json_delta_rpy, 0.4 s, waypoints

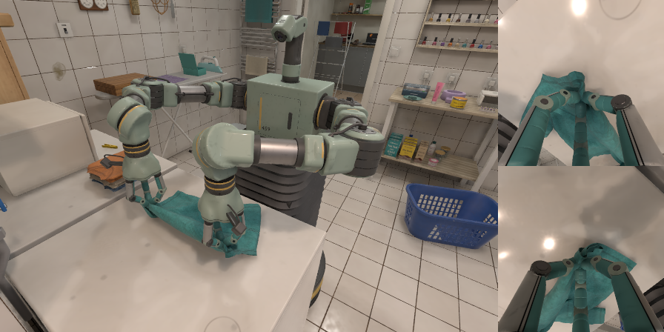R 584 -133 921, 0 0 -100, -100 0 0, 2, tips 0 -10 143, 7 4 143, -8 4 143. L 586 124 923, 1 0 -100, 100 1 1, 3, tips 0 10 143, 8 -5 143, -7 -5 143. Base. Camera 905 396 1368, -73 -46 -51, -55 83 2

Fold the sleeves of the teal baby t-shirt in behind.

{"right": {"position": {"x": 30.2, "y": -0.1, "z": -22.9}, "rotation": {"roll": 0.0, "pitch": -0.2, "yaw": 0.0}, "grip": 0.13, "thumb": {"thumb_x": 0.0, "thumb_y": 19.8, "thumb_z": -12.8}, "index": {"index_x": -24.7, "index_y": -14.1, "index_z": -20.9}, "middle": {"middle_x": 26.0, "middle_y": -14.9, "middle_z": -22.0}}, "left": {"position": {"x": 30.5, "y": 0.1, "z": -22.5}, "rotation": {"roll": 0.0, "pitch": -0.2, "yaw": 0.0}, "grip": 0.11, "thumb": {"thumb_x": 0.0, "thumb_y": -19.2, "thumb_z": -11.9}, "index": {"index_x": -24.8, "index_y": 15.0, "index_z": -21.1}, "middle": {"middle_x": 24.0, "middle_y": 14.0, "middle_z": -20.0}}}
